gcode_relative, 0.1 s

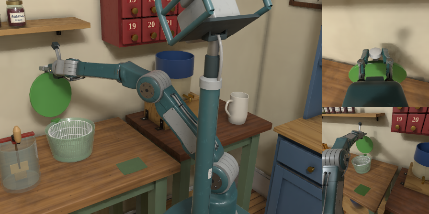R 773 300 357, 96 21 -18, 21 -98 -1, 30. Camera -650 763 786, 73 -56 -39, -60 -80 2

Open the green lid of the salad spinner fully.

G91 G1 X0.0 Y0.0 Z0.0 A0.0 B0.0 C0.0 S20.5
